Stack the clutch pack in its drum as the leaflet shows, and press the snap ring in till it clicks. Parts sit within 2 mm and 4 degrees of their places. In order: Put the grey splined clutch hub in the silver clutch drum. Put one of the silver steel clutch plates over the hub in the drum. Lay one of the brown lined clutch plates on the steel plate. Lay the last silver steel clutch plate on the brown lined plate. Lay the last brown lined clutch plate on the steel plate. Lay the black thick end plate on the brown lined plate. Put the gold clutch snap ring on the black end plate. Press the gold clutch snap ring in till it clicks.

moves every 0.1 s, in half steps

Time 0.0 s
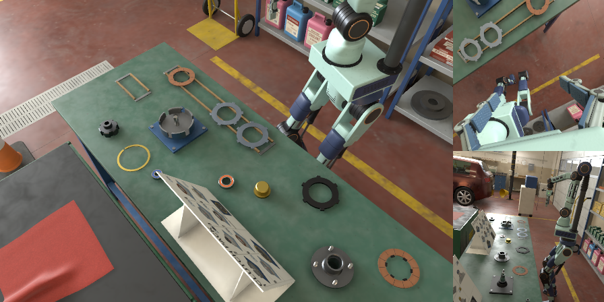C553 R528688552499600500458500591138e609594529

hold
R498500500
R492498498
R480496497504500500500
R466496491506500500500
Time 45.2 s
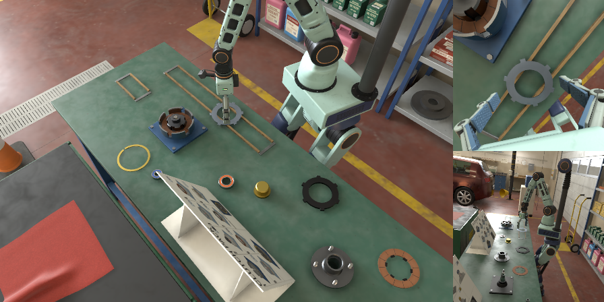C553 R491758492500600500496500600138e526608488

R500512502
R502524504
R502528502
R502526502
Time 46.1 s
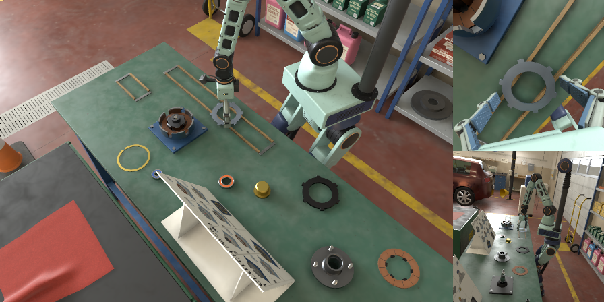C553 R492765493500600500496499600138e520612489

R500500500500500500475
hold
hold
hold
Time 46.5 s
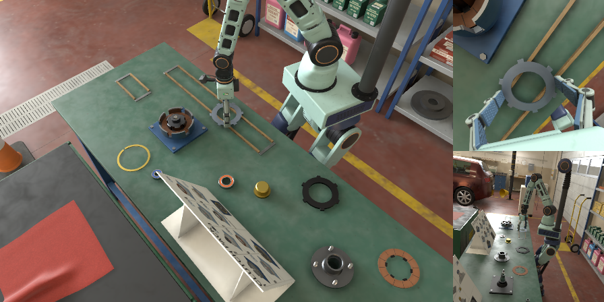C553 R492765492500600500496500600121e520612489

hold
hold
hold
R500502500500500500490
hold
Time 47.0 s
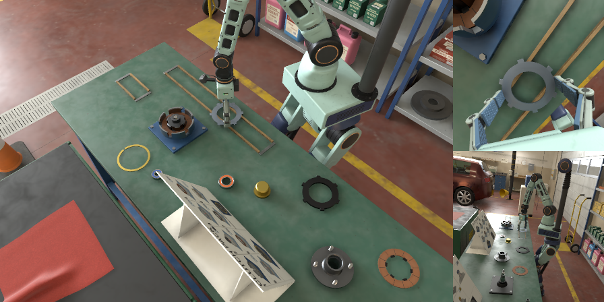C553 R492765492500600500496500600121e520612489

hold
hold
hold
R500490500
R500474500
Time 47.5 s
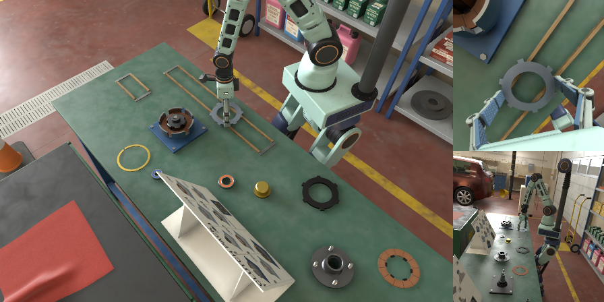C553 R492763492500600500496500600121e521611489

R498454500
R494438498500498500500
R486436497500496498500
R476442493500496498500
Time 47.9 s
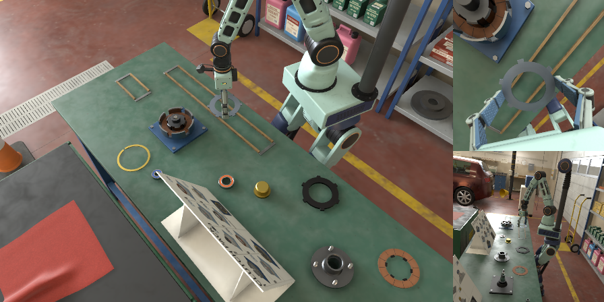C553 R489750492500600500494500600121e531605488

R463454488500496500500
R453464482500494500500
R443476478500494500500
R431486475500494500500
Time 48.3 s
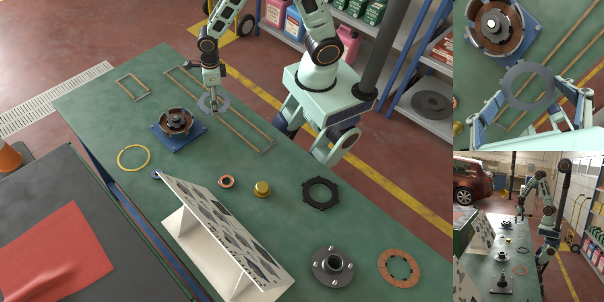C553 R478743488500600500490500600121e533604486

R419492469500492500500
R413498468500492500500
R406500466500492502500
R406502466500492502500
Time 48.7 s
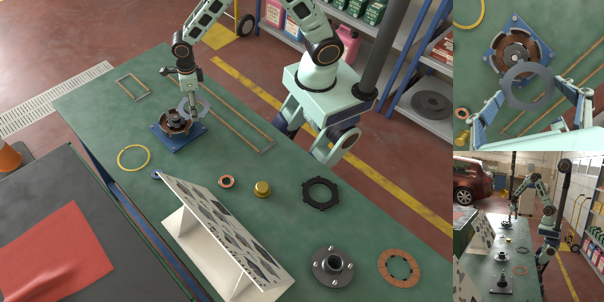C553 R459743481501600500484500599121e522611483

R415504470500494502500
R425506473498496502500
R447510480
R470512489500498502500
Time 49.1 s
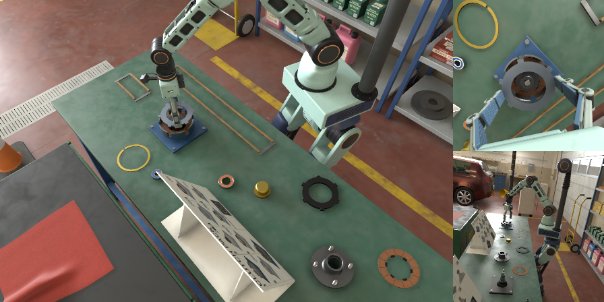C553 R445745476501600500481500598121e512619480

R488508495
R496504498
hold
hold
hold
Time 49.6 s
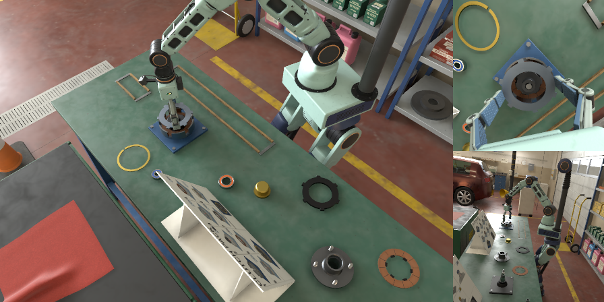C553 R444746475501600500481500598121e511621480

hold
hold
hold
R500500500
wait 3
R500508500
R500518502500500502500
R500524502
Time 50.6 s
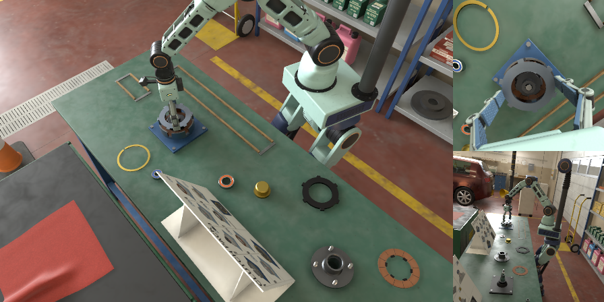C553 R443748475500600500481500598121e510621480

R502524500
R500520500
R500514500
hold
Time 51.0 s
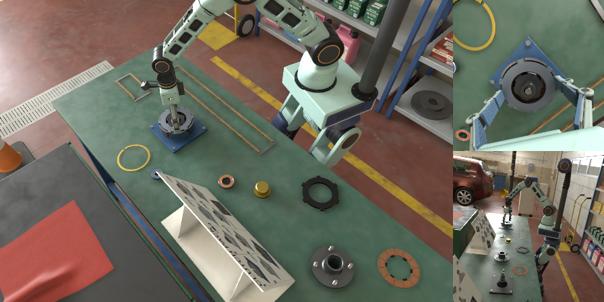C553 R444752475500600500481500598121e508623480

R500502500
hold
hold
R500502500500500500517
hold
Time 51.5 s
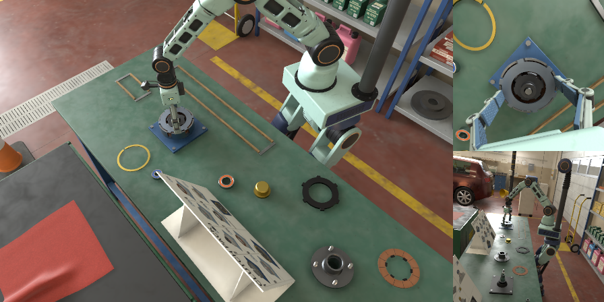C553 R444752475500600500481500598121e508623480

hold
hold
hold
hold
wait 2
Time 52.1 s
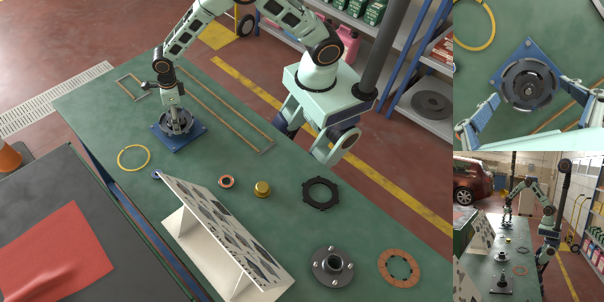C553 R444753475500600500481500598138e508623480

R500486498
R504474496
R523466481500496500500
R547468464500494500500
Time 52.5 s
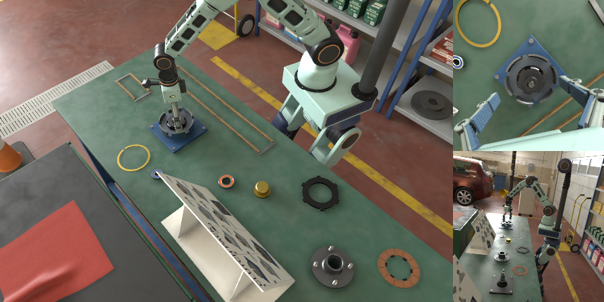C553 R447747472499600500479500598138e512620479

R566478449500492500500
R578488439500490500500
R585496432500490498500
R585498432500488498500
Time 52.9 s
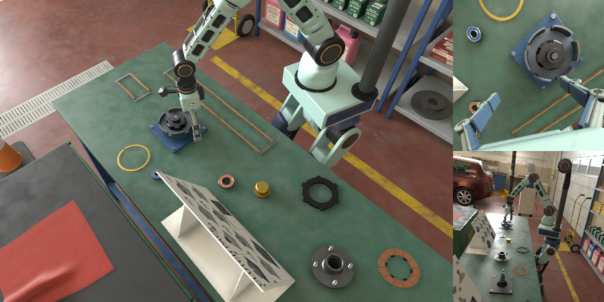C553 R464745459499600500472500596138e522612475

R585500432500486498500
R583500434500486500500
R583500432500486500500
R587500432500486498500
